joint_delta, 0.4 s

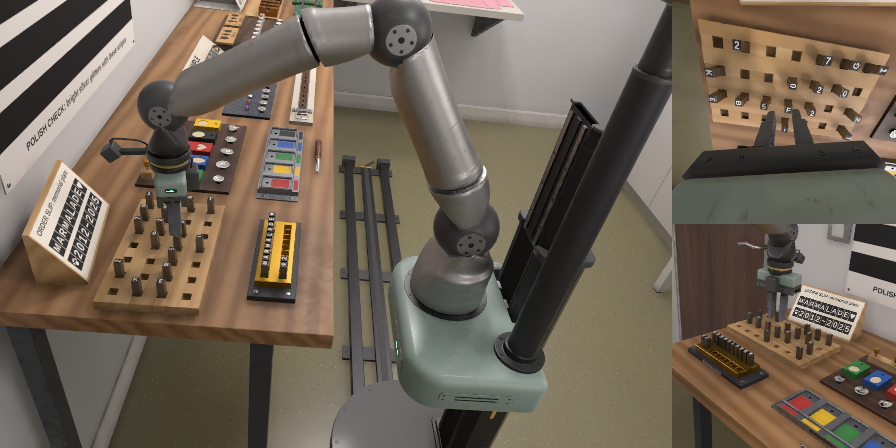R joints 2 24 4 96 -2 61 -11, 558 13 83, -1 0 -100, 24 -97 0, 23. Torso joints 418. Base. Camera 351 773 687, -8 -79 -60, -99 1 11

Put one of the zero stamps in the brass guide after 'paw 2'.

R485555471431512510615500 B500500500
